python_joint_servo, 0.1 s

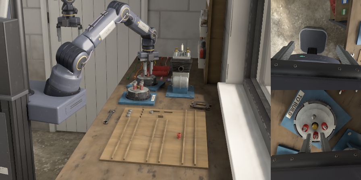R joints 11 52 -13 59 -10 63 -54, 595 -389 91, 0 0 -100, 64 -77 0, 22. L joints -46 28 -6 93 -13 74 46, 377 -20 291, 0 0 -100, 0 -100 0, 110. Torso joints 532. Base. Camera -1390 -1011 668, 90 31 -31, 33 -94 0
right.servo_j([0.190, 0.915, -0.225, 1.037, -0.174, 1.092, -0.939])
right.gripper.move(0.022)
left.servo_j([-0.811, 0.482, -0.099, 1.617, -0.225, 1.286, 0.808])
left.gripper.move(0.110)
torso.move(0.532)
base.move(0.000, 0.000, 0.000)

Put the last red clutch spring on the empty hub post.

right.servo_j([0.178, 0.883, -0.225, 1.040, -0.177, 1.123, -0.937])
